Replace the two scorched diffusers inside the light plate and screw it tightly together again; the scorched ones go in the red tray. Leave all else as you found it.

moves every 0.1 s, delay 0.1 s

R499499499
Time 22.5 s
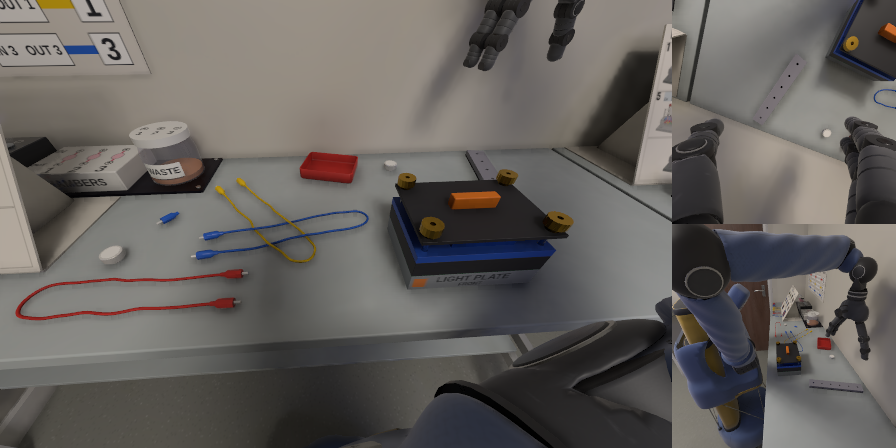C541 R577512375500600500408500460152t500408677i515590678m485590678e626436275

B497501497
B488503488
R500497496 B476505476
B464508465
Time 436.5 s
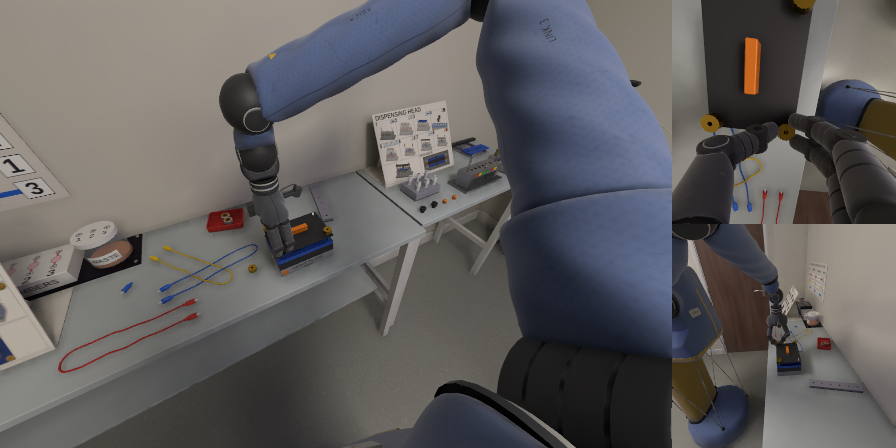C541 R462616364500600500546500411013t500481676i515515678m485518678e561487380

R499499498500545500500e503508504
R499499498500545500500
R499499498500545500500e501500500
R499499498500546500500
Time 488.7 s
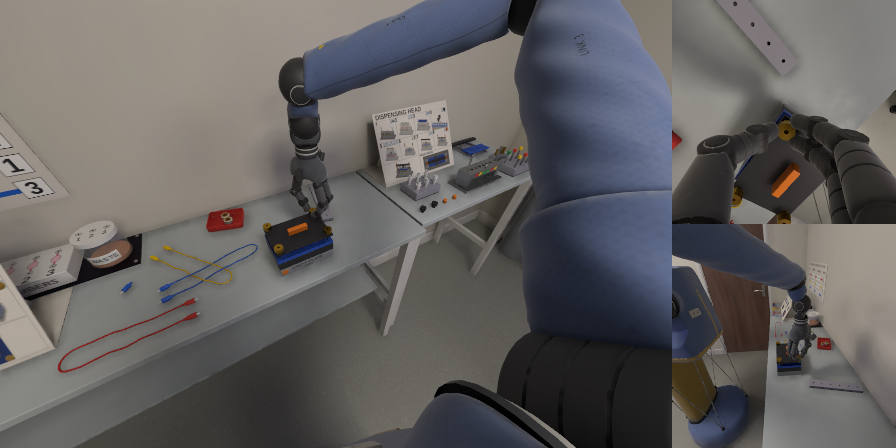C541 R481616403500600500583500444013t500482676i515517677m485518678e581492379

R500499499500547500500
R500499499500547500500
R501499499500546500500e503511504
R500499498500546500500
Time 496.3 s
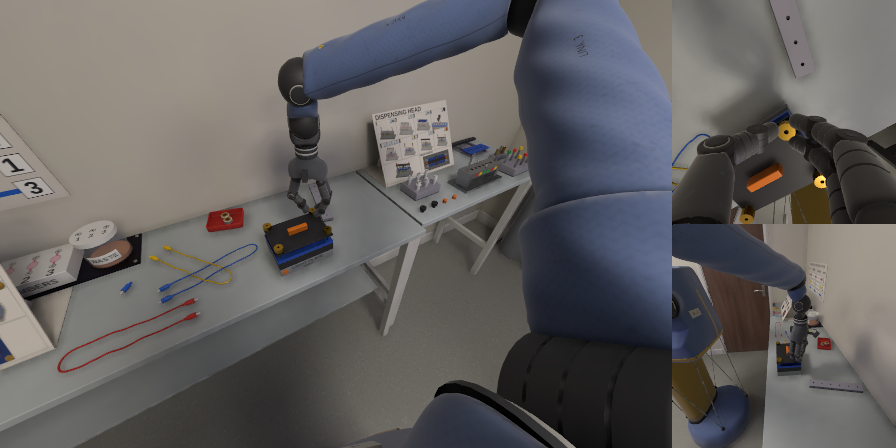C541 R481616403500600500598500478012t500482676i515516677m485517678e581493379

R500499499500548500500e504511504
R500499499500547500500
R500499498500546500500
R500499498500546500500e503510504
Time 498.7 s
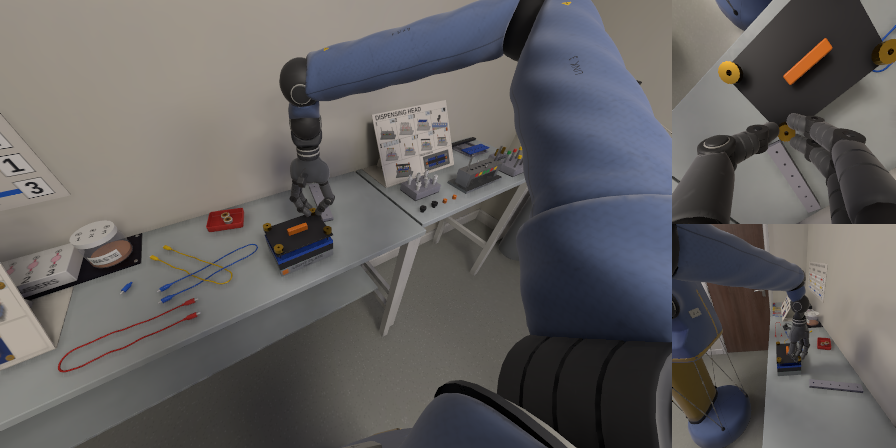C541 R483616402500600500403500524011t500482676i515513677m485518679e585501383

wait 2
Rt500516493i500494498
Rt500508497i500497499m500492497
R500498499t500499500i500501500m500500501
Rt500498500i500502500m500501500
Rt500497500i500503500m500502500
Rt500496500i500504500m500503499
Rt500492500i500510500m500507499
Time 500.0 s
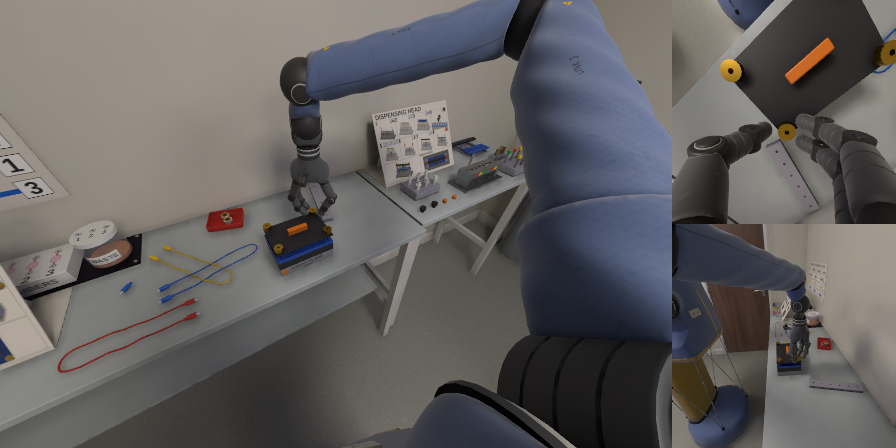C541 R483616402500600500403500524032t500472677i515526678m485527678e585501382

Ri500499500
hold
R499494499e499494498
R499486499e497480492
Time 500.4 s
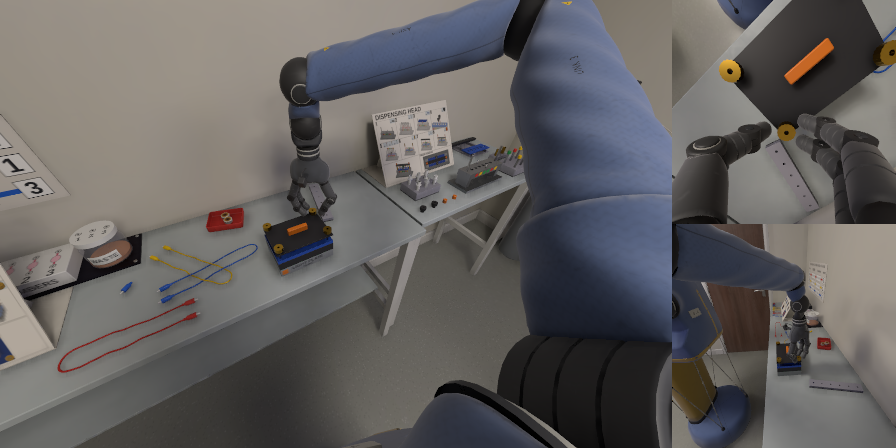C541 R483616402500600500403500524033t500472676i515527678m485527678e585501382

R500483498500494500500e498479491
R500485496500485500500e500486493
R502489495500477500500e502491495
R504491493500470500500e505493495
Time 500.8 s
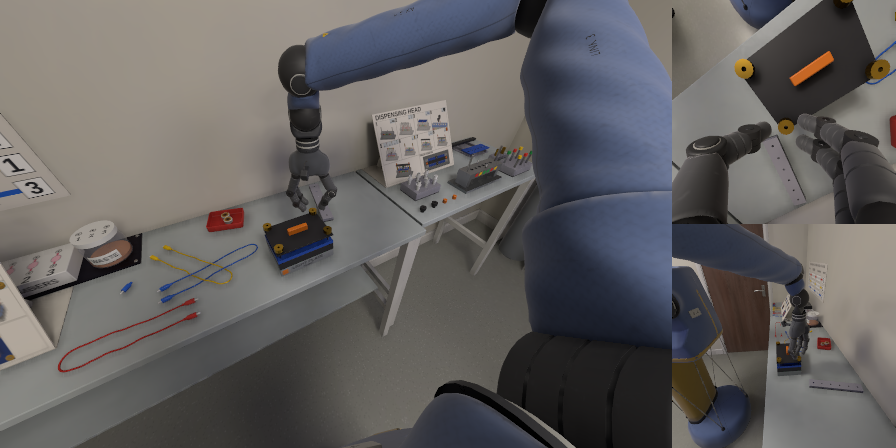C541 R483610402500600500400500509033t500472676i515527678m485527678e584493379

R506492489500467500500e507494495
R508495484500467500500e509494494
R509496481500467500500
R509497481500467499500
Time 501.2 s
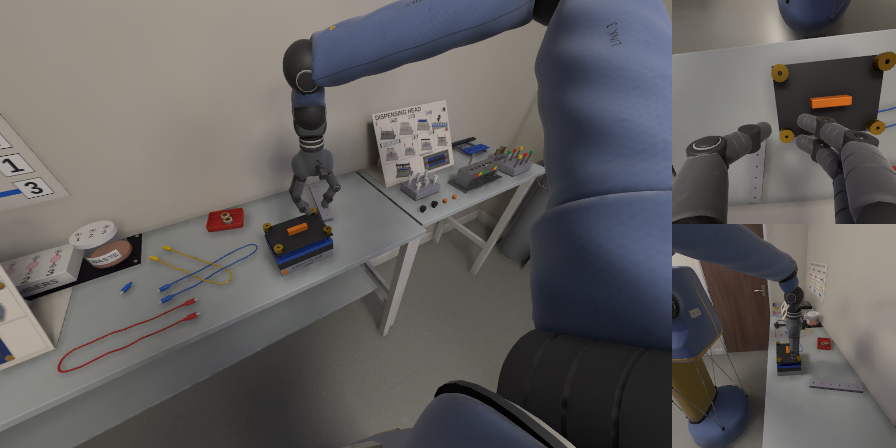C541 R486608396500600501409500459033t500472676i515527678m485527678e587489376

R509498482500467499500e512504499
R509499482499467500500e513505498
R509500482499467500500
R510500481500467500500
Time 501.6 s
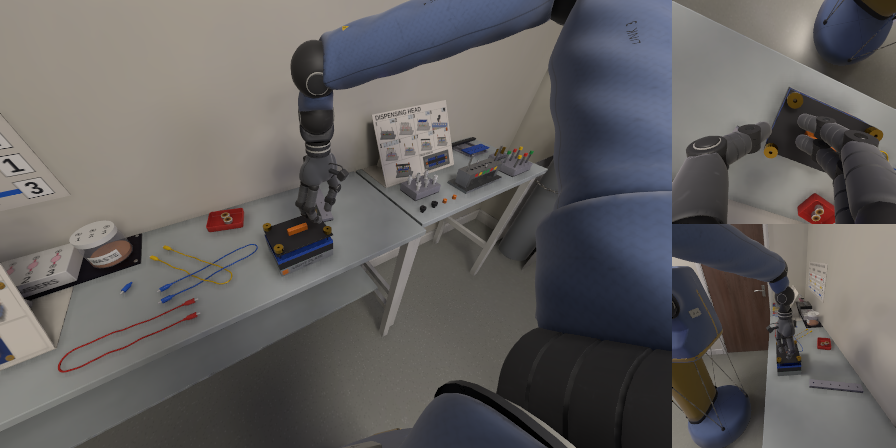C541 R490608389499600500441500420033t500472676i515527678m485527678e592488374

R509501482500468499500
R506502486500469499500e505498497
R502502492499474500500e503498498
R501502496499482500500
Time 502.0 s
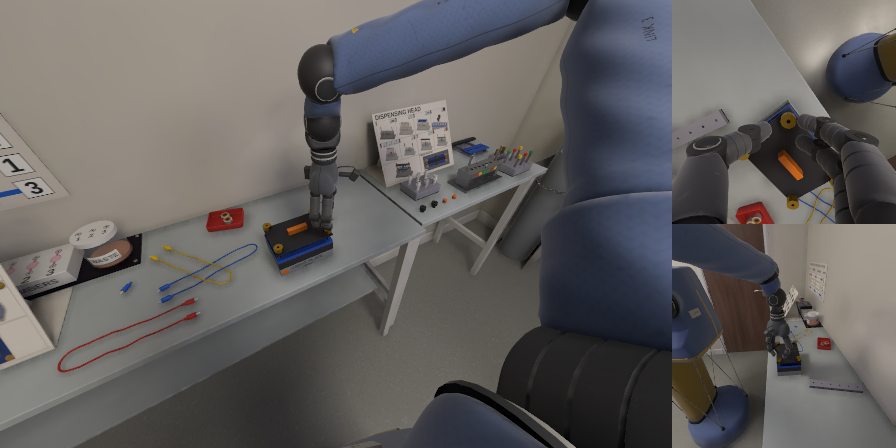C541 R494609383500600501485501401033t500472676i515527678m485527678e596487372

R500501498500490500500
R500500498
hold
hold
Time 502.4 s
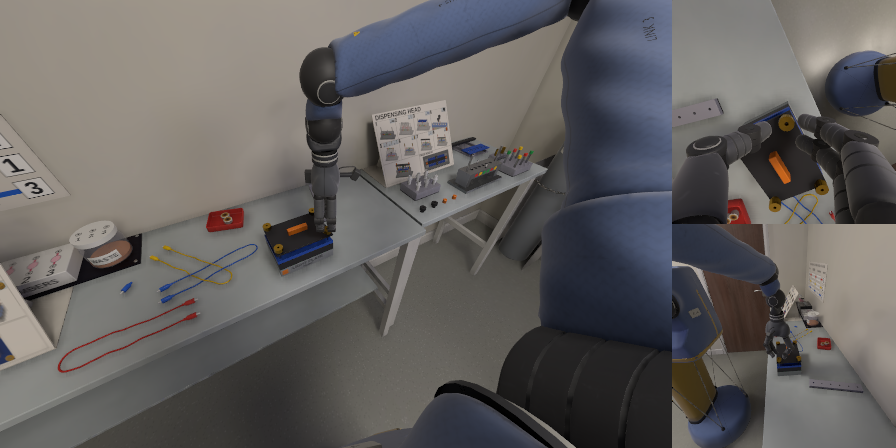C541 R494610382500600500499500400033t500472676i515527678m485527678e596487372

hold
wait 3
R500505498
R501511497t500502500i500497500m500497500
R500513498t500504499i500497499m500496499
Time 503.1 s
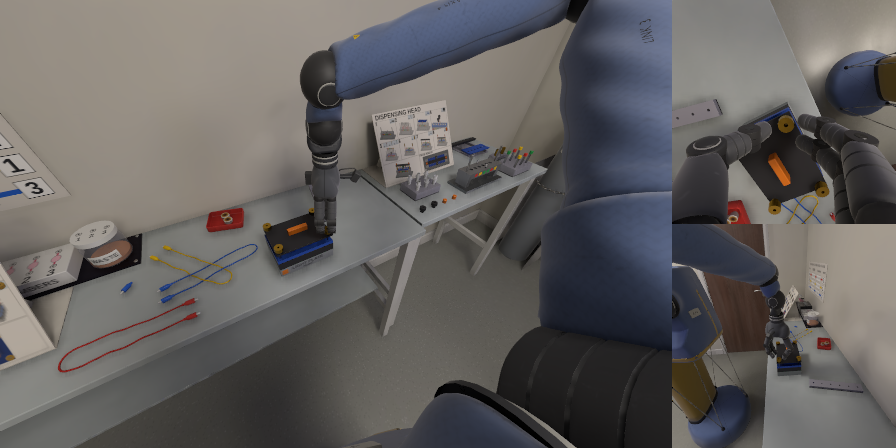C541 R494612382500600500498500400032t500472676i515527678m485527678e596488373

R500511499t500503500i500497500m500496500
R500506498t500504500i500495500m500495500
R499500498500502500500t500504500m500496500
Rt500504500i500496500m500495500
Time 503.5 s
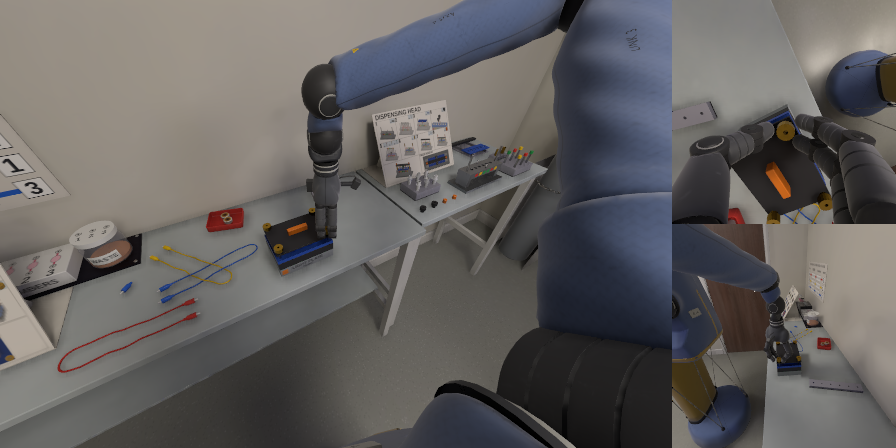C541 R494616382500600500498500400024t500476676i515523678m485522678e595491374

R499498499500502500500t500504500i500495500m500495500
R500499499500502500500t500504500m500495500
R500499499500506500500t500499500i500496500m500495500
R500499499501521500500i500495500m500500499e502502500
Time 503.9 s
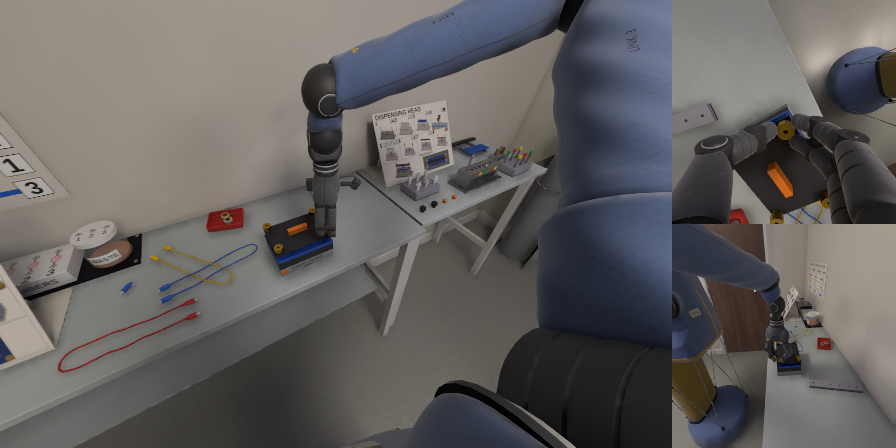C541 R494616382500600500494500400016t500480677i515518678m485518678e596491374

R501499498501538500500t500503499i500498499m500497499
R500498498500545500500t500510497i500494498m500492497e503507502
R500499499500546500500t500517494i500490496m500486495
R500499498500543500500t500517493i500489495m500485494e503506502
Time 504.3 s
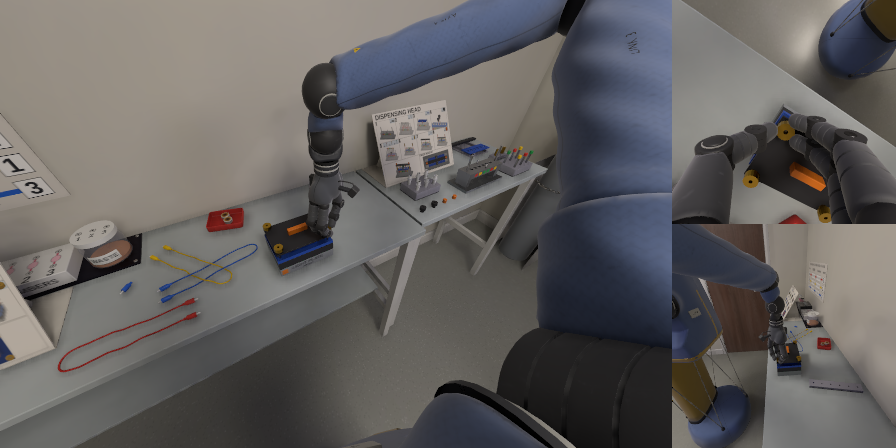C541 R495616382500600500441500419013t500481676i515515678m485518678e596492375

R500499498500536500500i500488495m500484494
R499499498500531500500
R499499498500530500500e502505502
R500499498500529500500
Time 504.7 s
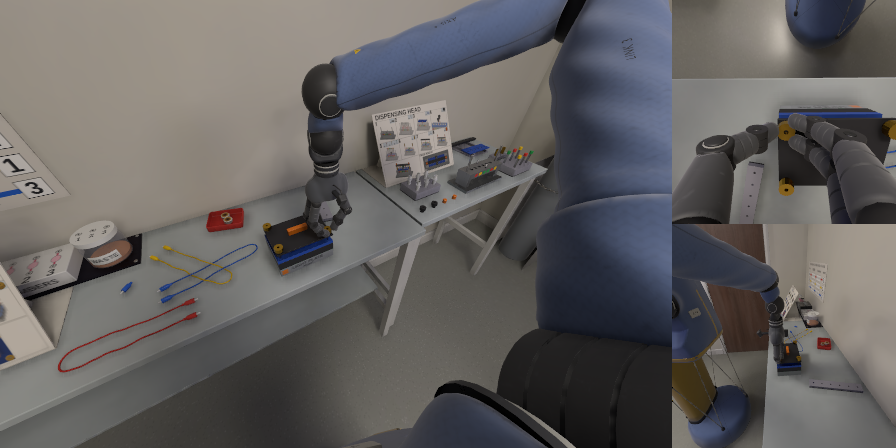C541 R495616381500600500407500462011t500482676i515514677m485517678e597494376

R499498498500529500500
R499499499500529500500e502505501
R500499499500529500500
R500498498500529500500
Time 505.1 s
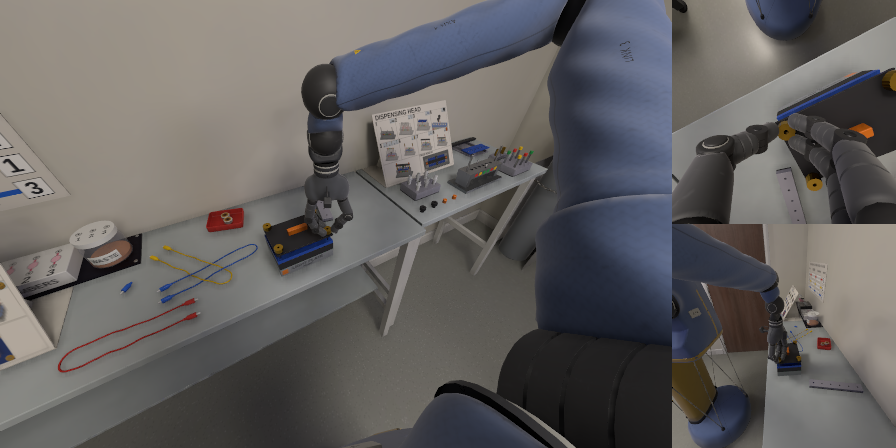C541 R495616381500600500400500506011t500482676i515514677m485517678e597495376

R500499498500530500500e502504501
R500499499500530500500
R499499498500529500500
R500499498500529500500
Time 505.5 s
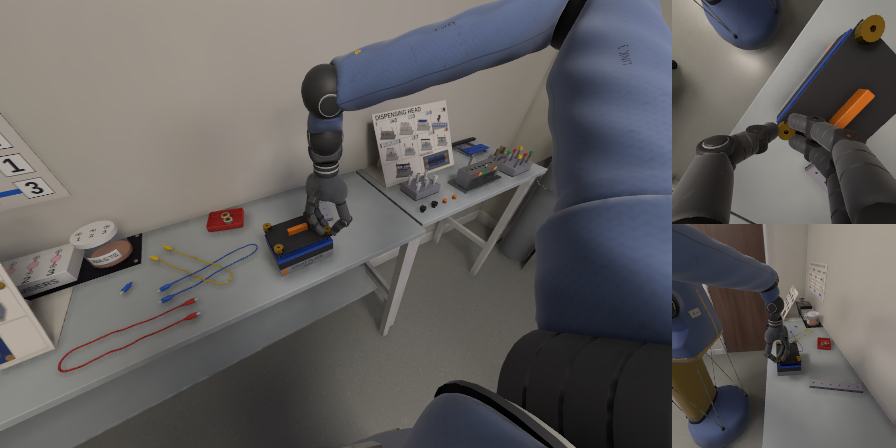C541 R495616381500600500413500550011t500482676i515514677m485518678e598497377

R500499499500529499500e501502501
R500499499500530499500i500491496
R500499499501530500500
R500499499501524500500
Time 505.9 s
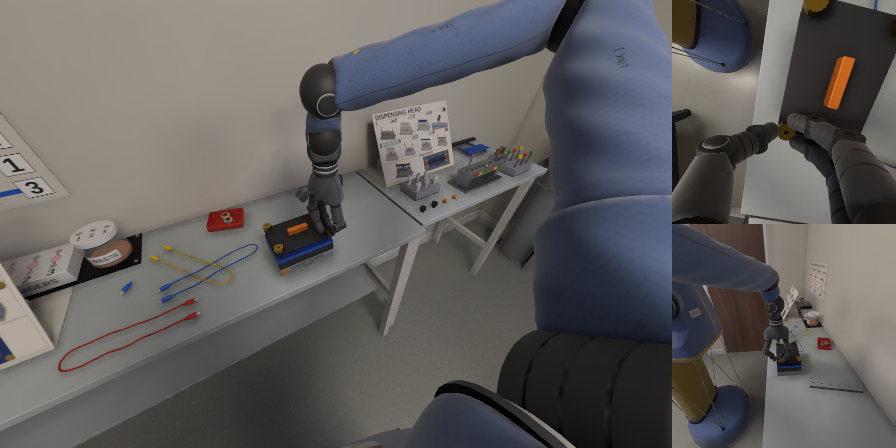C541 R494616381500600500444500583011t500482676i515513677m485518678e597498377

R501499499500512500500
R500499499500494500500
hold
hold
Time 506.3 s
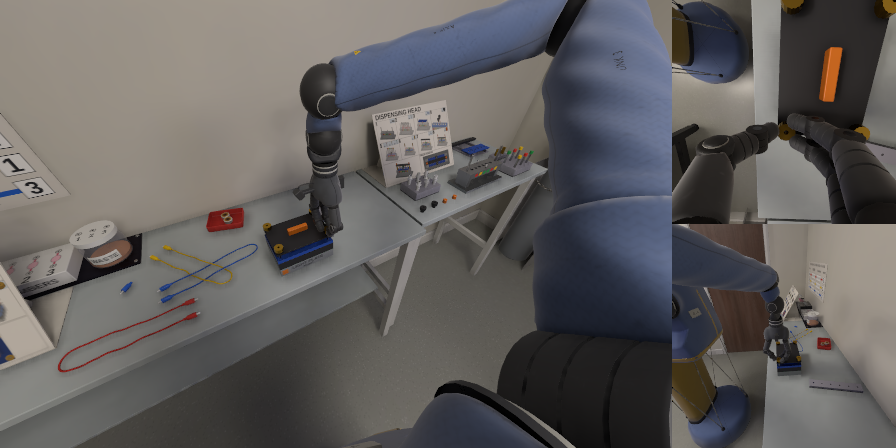C541 R494616380500600500451500587011t500482676i515513677m485518678e598499378

hold
Ri500492497m500483493
Rt500509496i500495498m500489496
Rt500502500i500499500m500498500
Rt500499500i500501500m500501500
Rt500498500i500503500m500503500
Rt500497500i500504500m500503500
Rt500494500i500508500m500506500
Rt500491500i500513500m500508499
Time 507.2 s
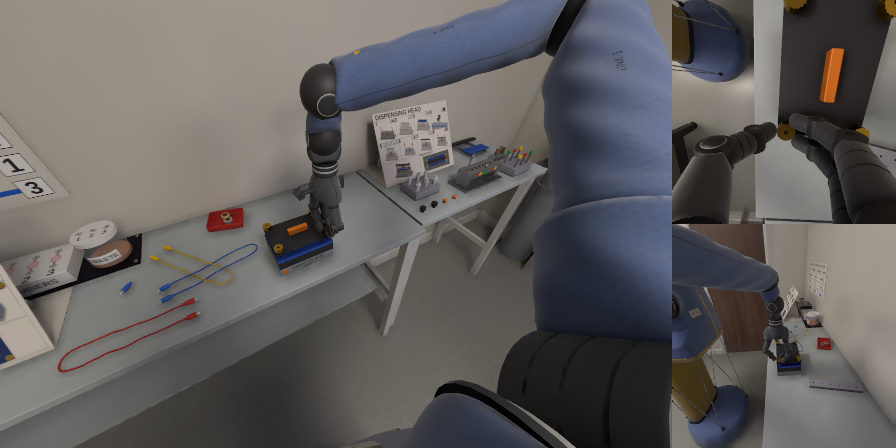C541 R494616380500600500451500587017t500479676i515516677m485521679e597499378

Rt500494500i500513501m500506499
Ri500507501
Rt500499500i500502501
Ri500499500m500499500
